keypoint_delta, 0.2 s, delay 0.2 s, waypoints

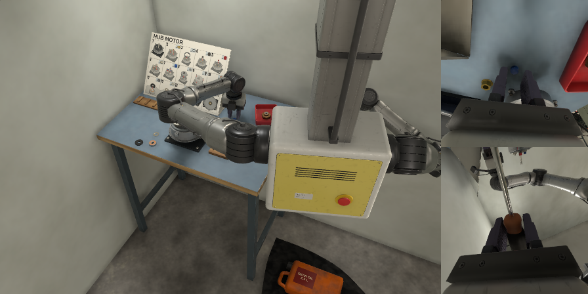R 353 914 1207, -99 0 13, -13 0 -99, 31. L 18 1085 1333, 0 100 0, 96 0 -26, 27. Base. Camera 1922, -3 69 72, 100 4 0

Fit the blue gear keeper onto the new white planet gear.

R500499500499501494501501505 L500517501500500499499500498 B500500500
